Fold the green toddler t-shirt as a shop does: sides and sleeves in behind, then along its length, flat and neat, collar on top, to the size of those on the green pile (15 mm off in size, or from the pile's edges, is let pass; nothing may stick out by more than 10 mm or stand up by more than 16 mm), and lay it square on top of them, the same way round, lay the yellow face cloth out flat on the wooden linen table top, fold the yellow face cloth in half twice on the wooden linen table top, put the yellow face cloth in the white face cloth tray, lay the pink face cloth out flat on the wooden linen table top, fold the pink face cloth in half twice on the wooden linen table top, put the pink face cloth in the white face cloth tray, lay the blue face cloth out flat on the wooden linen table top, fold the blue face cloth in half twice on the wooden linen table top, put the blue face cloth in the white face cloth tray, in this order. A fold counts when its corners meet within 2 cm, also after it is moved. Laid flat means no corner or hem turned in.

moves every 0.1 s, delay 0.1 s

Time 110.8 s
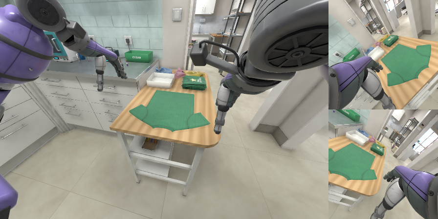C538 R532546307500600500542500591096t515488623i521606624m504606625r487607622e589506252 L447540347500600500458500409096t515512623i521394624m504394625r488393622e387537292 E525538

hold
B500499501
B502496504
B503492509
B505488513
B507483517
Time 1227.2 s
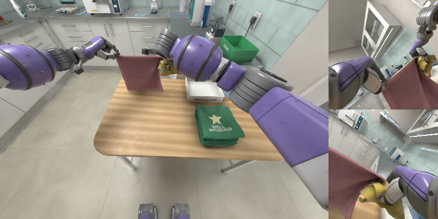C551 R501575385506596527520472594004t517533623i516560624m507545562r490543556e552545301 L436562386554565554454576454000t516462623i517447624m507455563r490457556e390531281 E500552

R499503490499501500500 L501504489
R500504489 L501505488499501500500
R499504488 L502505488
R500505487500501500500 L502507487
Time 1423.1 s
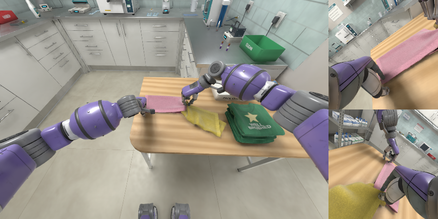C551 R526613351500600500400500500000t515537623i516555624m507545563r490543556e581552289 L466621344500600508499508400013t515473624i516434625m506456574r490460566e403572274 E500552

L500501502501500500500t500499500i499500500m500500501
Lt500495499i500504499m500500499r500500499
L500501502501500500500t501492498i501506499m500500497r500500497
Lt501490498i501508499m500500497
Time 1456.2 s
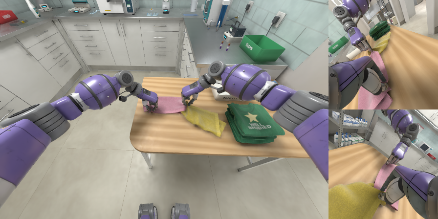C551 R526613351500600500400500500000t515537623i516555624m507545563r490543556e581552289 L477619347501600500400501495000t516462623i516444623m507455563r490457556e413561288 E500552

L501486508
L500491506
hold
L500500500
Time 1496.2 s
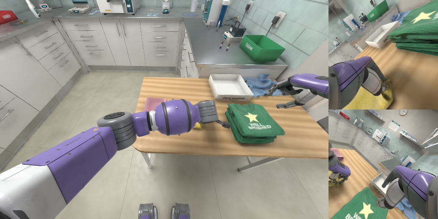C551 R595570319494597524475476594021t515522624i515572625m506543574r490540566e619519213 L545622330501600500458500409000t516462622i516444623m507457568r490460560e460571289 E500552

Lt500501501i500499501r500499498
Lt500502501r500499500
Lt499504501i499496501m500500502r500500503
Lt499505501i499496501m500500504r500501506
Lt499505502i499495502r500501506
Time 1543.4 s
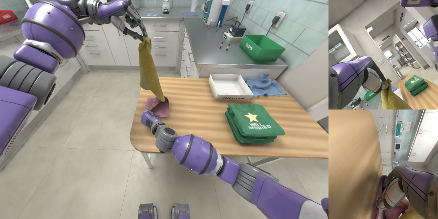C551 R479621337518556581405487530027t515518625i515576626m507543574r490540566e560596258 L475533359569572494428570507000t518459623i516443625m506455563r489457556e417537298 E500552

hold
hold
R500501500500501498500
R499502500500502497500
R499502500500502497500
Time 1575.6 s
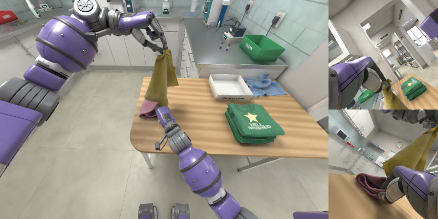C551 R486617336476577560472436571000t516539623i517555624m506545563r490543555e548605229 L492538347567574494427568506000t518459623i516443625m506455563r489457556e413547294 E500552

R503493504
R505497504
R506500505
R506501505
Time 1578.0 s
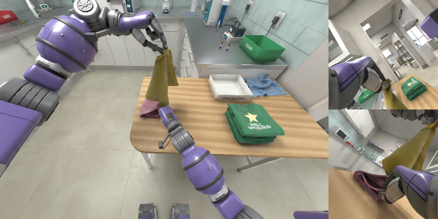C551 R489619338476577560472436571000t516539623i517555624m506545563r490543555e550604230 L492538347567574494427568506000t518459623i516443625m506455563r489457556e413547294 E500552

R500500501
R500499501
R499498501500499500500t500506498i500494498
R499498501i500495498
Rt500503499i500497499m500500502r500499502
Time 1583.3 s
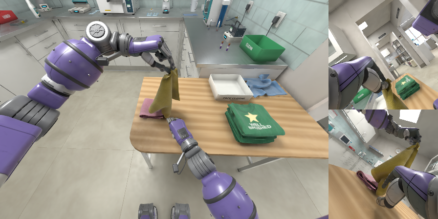C551 R501615318476572565468431565017t515524624i515569625m507543575r490540566e563600210 L498550336567574494426567507000t518459623i516443625m506455563r489457556e409556289 E500552

hold
hold
hold
hold
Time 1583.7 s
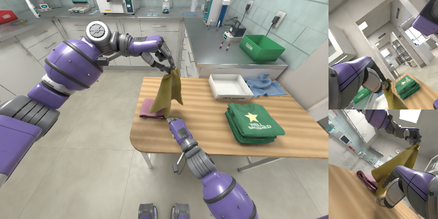C551 R501615318476572565468431565017t515524624i515569625m507543575r490540566e563600210 L498550336567574494426567507000t518459623i516443625m506455563r489457556e409556289 E500552

hold
hold
hold
hold
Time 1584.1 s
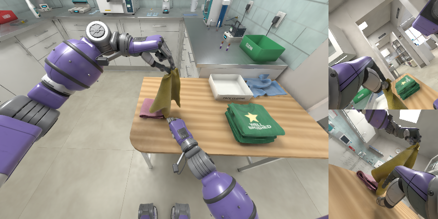C551 R501615318476572565468431565017t515524624i515569625m507543575r490540566e563600210 L498550336567574494426567507000t518459623i516443625m506455563r489457556e409556289 E500552

hold
hold
hold
hold
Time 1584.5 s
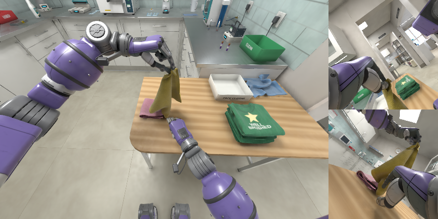C551 R501615318476572565468431565017t515524624i515569625m507543575r490540566e563600210 L498550336567574494426567507000t518459623i516443625m506455563r489457556e409556289 E500552

hold
hold
hold
hold
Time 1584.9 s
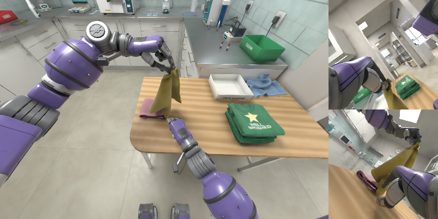C551 R501615318476572565468431565017t515524624i515569625m507543575r490540566e563600210 L498550336567574494426567507000t518459623i516443625m506455563r489457556e409556289 E500552

hold
hold
hold
hold
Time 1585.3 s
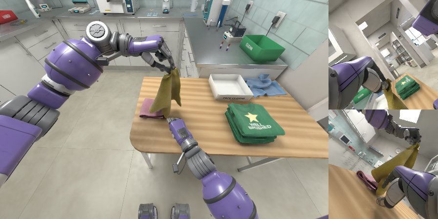C551 R501615318476572565468431565017t515524624i515569625m507543575r490540566e563600210 L498550336567574494426567507000t518459623i516443625m506455563r489457556e409556289 E500552

hold
hold
hold
hold
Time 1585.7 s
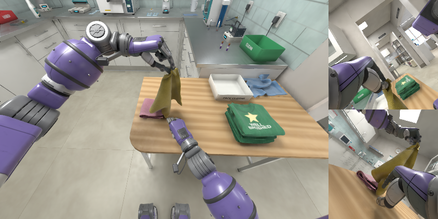C551 R501615318476572565468431565017t515524624i515569625m507543575r490540566e563600210 L498550336567574494426567507000t518459623i516443625m506455563r489457556e409556289 E500552

hold
hold
hold
hold
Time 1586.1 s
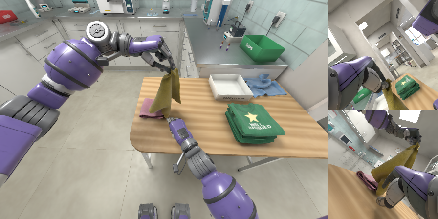C551 R501615318476572565468431565017t515524624i515569625m507543575r490540566e563600210 L498550336567574494426567507000t518459623i516443625m506455563r489457556e409556289 E500552

hold
hold
hold
hold
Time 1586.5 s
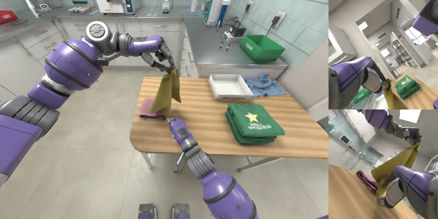C551 R501615318476572565468431565017t515524624i515569625m507543575r490540566e563600210 L498550336567574494426567507000t518459623i516443625m506455563r489457556e409556289 E500552

hold
hold
hold
hold
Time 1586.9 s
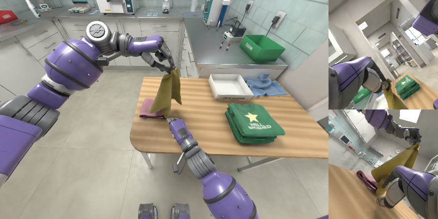C551 R501615318476572565468431565017t515524624i515569625m507543575r490540566e563600210 L498550336567574494426567507000t518459623i516443625m506455563r489457556e409556289 E500552

hold
hold
hold
hold
R499500500501499498500
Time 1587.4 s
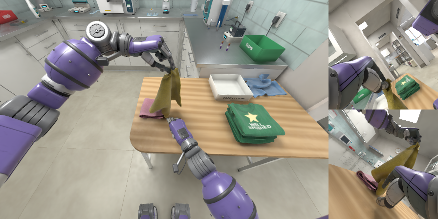C551 R501615318476572565468431565017t515524624i515569625m507543575r490540566e563600210 L498550336567574494426567507000t518459623i516443625m506455563r489457556e409556289 E500552

R498500500501498496500
R497500501501497495500
R496500501501497494500
R495500501501496493500
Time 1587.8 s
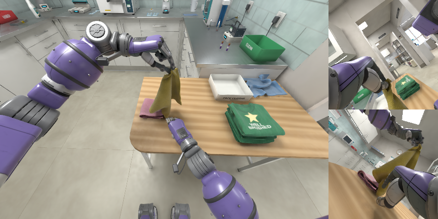C551 R500615318478572566463431563017t515524624i515569625m507543575r490540566e565600211 L498550336567574494426567507000t518459623i516443625m506455563r489457556e409556289 E500552

R495499501502496493500
R495499501502495492500
R494500501502495491500
R494500501502494491500
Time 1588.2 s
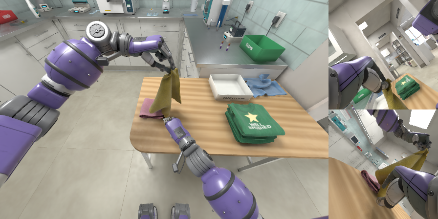C551 R499614319481573566453434559017t515524624i515569625m507543575r490540566e568600216 L498550336567574494426567507000t518459623i516443625m506455563r489457556e409556289 E500552

R494500502502494491500
R493500502502494490500
R492500502502494490500
R492500502502494489500
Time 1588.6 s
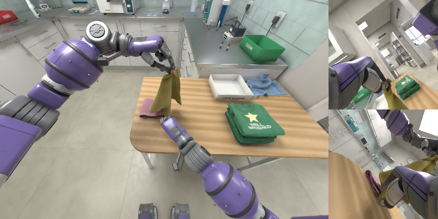C551 R496614319486573567440440553017t515524624i515569625m507543575r490540566e572599223 L498550336567574494426567507000t518459623i516443625m506455563r489457556e409556289 E500552

R492500502502494489500
R491500502502494489500
R491500502502493489500
R491500503502493489500
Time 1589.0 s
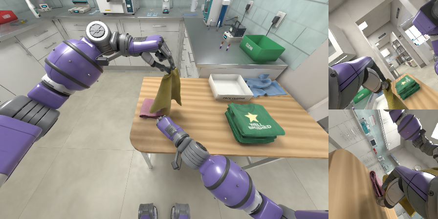C551 R493614320492572568426450544017t515524624i515569625m507543575r490540566e575597234 L498550336567574494426567507000t518459623i516443625m506455563r489457556e409556289 E500552

R491500503502493489500
R491500503502493489500
R491500503502493488500
R491500504502494488500e500492526
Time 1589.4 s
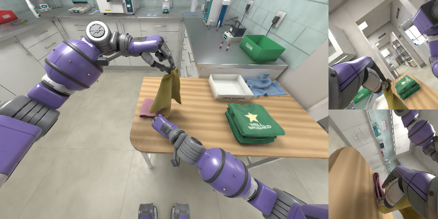C551 R489614322497571570414462535017t515524624i515569625m507543575r490540566e576595244 L498550336567574494426567507000t518459623i516443625m506455563r489457556e409556289 E500552

R491500504502494489500e498493524
R491500504502494489500
R491500503502493489500
R491499504502493490500
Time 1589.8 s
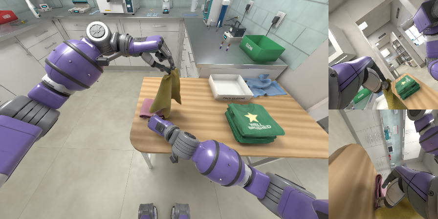C551 R485615323503569572407476526017t515524624i515569625m507543575r490540566e574593253 L498550336567574494426567507000t518459623i516443625m506455563r489457556e409556289 E500552

R491500504502494490500
R491500504502494490500
R491500503502494490500
R492500504501495491500
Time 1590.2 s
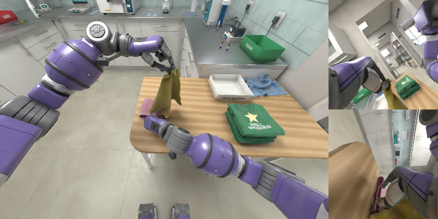C551 R482614325505566575402487518017t515524624i515569625m507543575r490540566e572591259 L498550336567574494426567507000t518459623i516443625m506455563r489457556e409556289 E500552

R493500505501496492500
R494501509501497495500
R496502515
R497502521
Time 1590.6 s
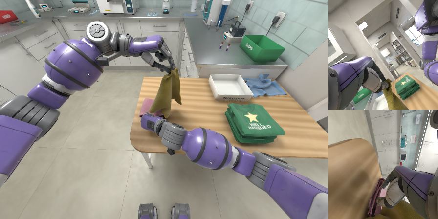C551 R479615328508564576401498512017t515524624i515569625m507543575r490540566e569589266 L498550336567574494426567507000t518459623i516443625m506455563r489457556e409556289 E500552

R499502524
R499503523
R499502520
R500501512
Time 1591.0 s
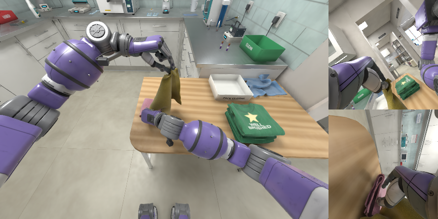C551 R479616336508564576401498512017t515524624i515569625m507543575r490540566e567587269 L498550336567574494426567507000t518459623i516443625m506455563r489457556e409556289 E500552

hold
hold
R500500500
hold
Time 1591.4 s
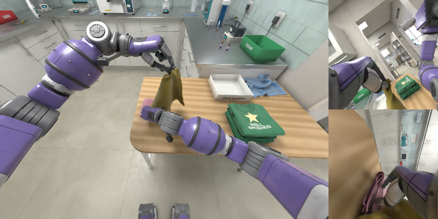C551 R479616339508564576401498512017t515524624i515569625m507543575r490540566e567586271 L498550336567574494426567507000t518459623i516443625m506455563r489457556e409556289 E500552

hold
hold
R500502500
R499504500
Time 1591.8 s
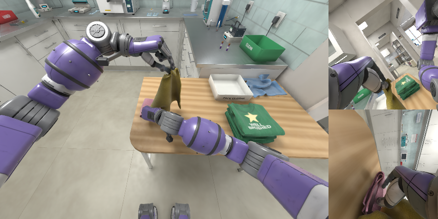C551 R479616339508564576401498512017t515524624i515569625m507543575r490540566e567586271 L498550336567574494426567507000t518459623i516443625m506455563r489457556e409556289 E500552

R499506500
R499506499
R500506499
R500506500
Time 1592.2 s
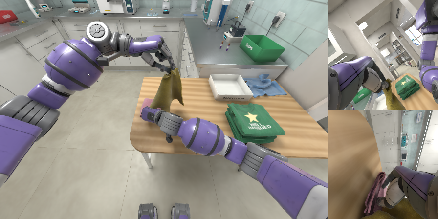C551 R478618339508564576401498512017t515524624i515569625m507543575r490540566e566587270 L498550336567574494426567507000t518459623i516443625m506455563r489457556e409556289 E500552

R500506500
R500506500
R500505500
hold
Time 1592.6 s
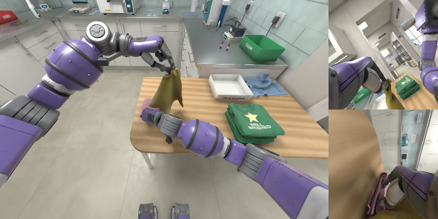C551 R478620339508564577401498512017t514524624i515569625m507543575r490540566e566588269 L498550336567574494426567507000t518459623i516443625m506455563r489457556e409556289 E500552

R500499500i499501500
hold
Ri500501501
Rt502500501
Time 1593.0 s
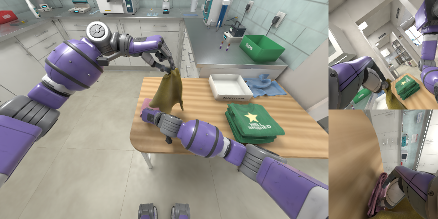C551 R478620339508564577401498512017t514524624i514569625m507543575r490540566e566588269 L498550336567574494426567507000t518459623i516443625m506455563r489457556e409556289 E500552

hold
Rt503500500i500501500
hold
hold
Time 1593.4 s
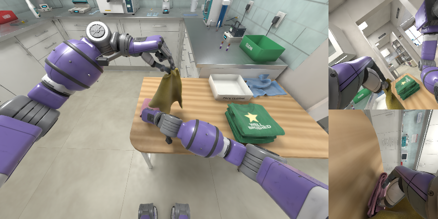C551 R478620339508564577401498512017t514524625i515569626m507543575r490540566e566588269 L498550336567574494426567507000t518459623i516443625m506455563r489457556e409556289 E500552

hold
R500501501
hold
Ri500502500
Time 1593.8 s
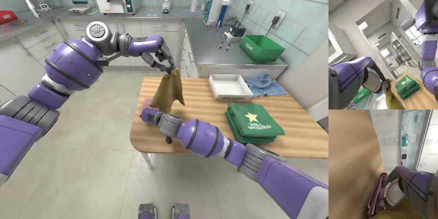C551 R478620339508564577401498512017t515524624i515569626m507543575r490540566e566588269 L498550336567574494426567507000t518459623i516443625m506455563r489457556e409556289 E500552

hold
hold
hold
hold
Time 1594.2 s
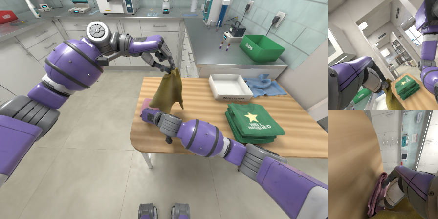C551 R478620339508564577401498512017t515524624i515570625m507543575r490540566e566588269 L498550336567574494426567507000t518459623i516443625m506455563r489457556e409556289 E500552

hold
hold
hold
hold
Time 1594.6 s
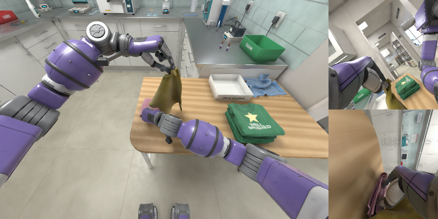C551 R478620339508564577401498512017t515524624i515570625m507543575r490540566e566588269 L498550336567574494426567507000t518459623i516443625m506455563r489457556e409556289 E500552

hold
hold
hold
hold
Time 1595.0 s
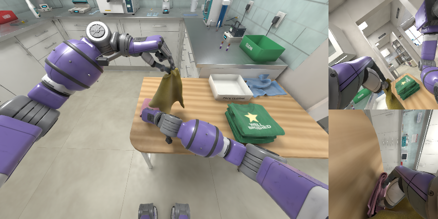C551 R478620339508564577401498512017t515524624i515570625m507543575r490540566e566588269 L498550336567574494426567507000t518459623i516443625m506455563r489457556e409556289 E500552

hold
hold
R501501501499499499500
R503501501 L501500500
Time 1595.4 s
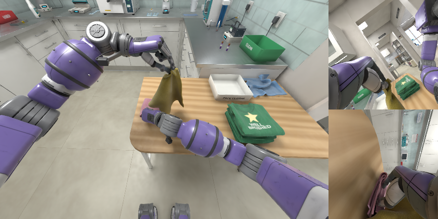C551 R478620339508564577401498512017t515524624i515570625m507543575r490540566e566588269 L498550336567574494426567507000t518459623i516443625m506455563r489457556e409556289 E500552

R507501501499500499500t501499501 L506500500
R512501501498500500500 L511500501
R516501501498499500500 L514500501500499500500
R517501501i500499500 L515500501
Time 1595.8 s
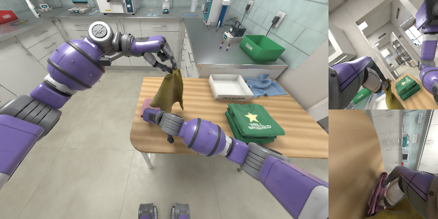C551 R481620339508565576401499511017t515525625i515572626m507543575r490540566e568586270 L501550336567574494426567507000t518459623i516443625m506455563r489457556e410556289 E500552

R516501501499499500500 L515499500
R516501501t501498500i500498500 L514499501500499500500
R516501501498500500500 L514500501
R516501501 L515500501
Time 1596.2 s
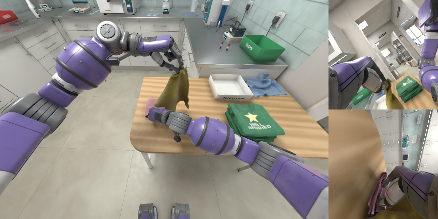C551 R488620339506566575400499509018t515524625i515571626m507543575r490540566e575583269 L507550337567574495426567506000t518459623i516443625m506455563r489457556e414556291 E500552

R516500502498499499500i501498500 L514500501500499500500
R516501501 L515499501
R517501501499499500500i501498500 L515499500
R516501500t500498500i500498500 L515499500
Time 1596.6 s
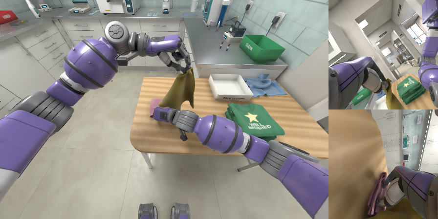C551 R493620340506568573400500508018t515524625i515571626m507543575r490540566e579581269 L513549337567574495426567505000t518459623i516443625m506455563r489457556e417556293 E500552

R516501501498499500500 L514500501500499500500e506497504
R516501501i500498499 L514500501
R517501501 L514500501500499500500
R516501501499500500500t501499499 L515499500
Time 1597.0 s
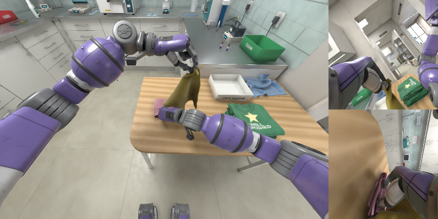C551 R500620340505569572400500507018t515523625i515570625m507543575r490540566e586577268 L519549337567574496426567505000t518459623i516443625m506455563r489457556e421555295 E500552

R516501501498499500500 L515500500
R516500501 L515500501500499500500
R517501501498499500500t501502500i501497500m500500499 L514499501
R516501501t501508499i501493499m500500498r500501498 L514499501
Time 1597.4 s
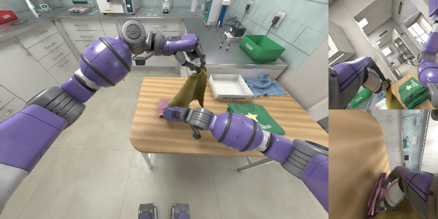C551 R505619340504570571400500506018t515523623i515569625m507543575r490540566e590574267 L525549337567574496426567504000t517459623i516443625m506455563r489457556e424555296 E500552

R515500501t501514498i502487497m500500497r500500497 L515500501500499500500
R516500501498500500500t501513498i502488497m500500497r500500497 L515500501
R515501500498499500500t501506499i501493498m500500497r500500497 L515499500
R515500500t501501500i500499500 L513499500
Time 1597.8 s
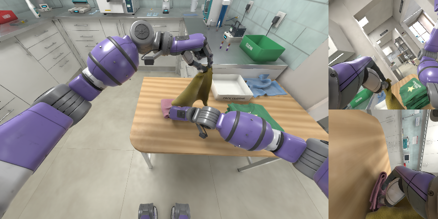C551 R511619340503571570400499505002t515534622i516560623m507543571r490540563e594570266 L530549337567574497426567503000t517459623i516443625m506455563r489457556e429554297 E500552

R509496498498499500500t500496501i499502501r500500499 L508500500
R503491496t500492502i499507502m500500502r500500503 L503500501500499499500
R499487495497500501500t500489502i499510502r500500504
R499487493497501501500t500493501i499507501r500500504
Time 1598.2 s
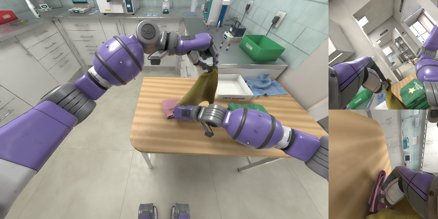C551 R515617339502573568400500504008t515530623i516564624m507543571r490540563e598565265 L534549337567574497426567503000t517459623i516443625m506455563r489457556e431554298 E500552

R501486490497502501500t499494501i499505501m499500502
R503487485496503501500t500498500m499500502
R504487482495505501500t500497500i500502500m500500502
R504488480495505500500t500499500
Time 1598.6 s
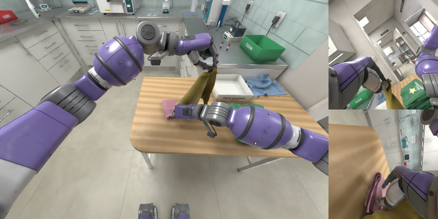C551 R516612335503576565400498507018t515524624i515570626m506543573r490540566e600564264 L534549338567574497426567502000t517459623i516443625m506455563r489457556e431554298 E500552

R504487481495505500500t500498500i500501500
R504488482495504500500t500499500i500501500
R502493489
R501497496499501500500
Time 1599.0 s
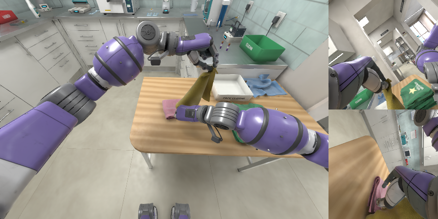C551 R517608327507580559401499514020t515522624i515572626m507543574r490540566e603562261 L534549338567574497426567503000t517459623i516443625m506455563r489457556e431554298 E500552

hold
hold
hold
hold
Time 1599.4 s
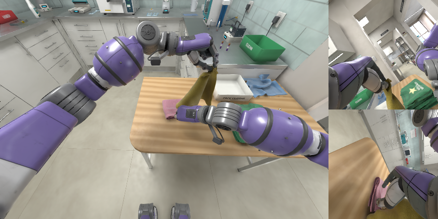C551 R518607326508581558401499515020t515522624i515572625m507543574r490540566e603562261 L534549338567574497426567502000t517459623i516443625m506455563r489457556e431554298 E500552

hold
hold
hold
hold
